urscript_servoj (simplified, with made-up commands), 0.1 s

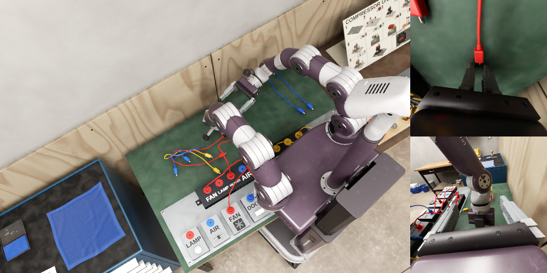R joints -1 25 62 62 -96 -79 -149, 456 37 213, -1 97 -23, 100 1 1, 94. L joints -7 39 48 69 -141 -32 49, 444 67 15, -8 -33 -94, 98 -22 0, 20. Torso joints 793. Base. Camera -119 465 1554, 37 -17 -91, -64 -76 -12
right: servoj([-0.0211, 0.4386, 1.0813, 1.0813, -1.6816, -1.3711, -2.5992])
right: rq_move(0)
left: servoj([-0.1190, 0.6802, 0.8390, 1.2025, -2.4551, -0.5660, 0.8582])
left: rq_move(201)
set_torso([0.793])
set_base([0.000, 0.000, 0.0000])

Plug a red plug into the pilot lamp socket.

left: servoj([-0.0827, 0.6297, 0.8381, 1.2328, -2.4427, -0.6187, 0.8179])
left: rq_move(163)
set_base([0.000, 0.000, 0.0003])
